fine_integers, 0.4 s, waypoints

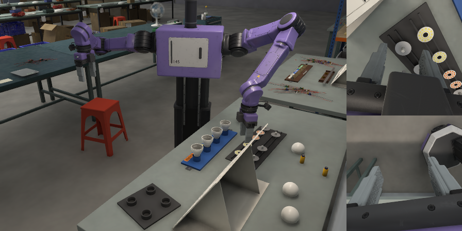R 310 -470 328, 0 0 -100, -97 24 0, 75. L 435 298 136, 0 -1 -100, -96 -28 0, 56. Base. Camera 1578 197 770, -89 -17 -43, -18 98 -1
30970,-46968,32767,-19338,24723,-49,7467,43465,29844,13612,25154,-18782,96,5571,0,0,0

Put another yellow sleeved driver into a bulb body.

30980,-46972,32767,-19345,24729,-62,7467,44764,45777,11810,26630,-16693,-45,5517,-8,-1,-5
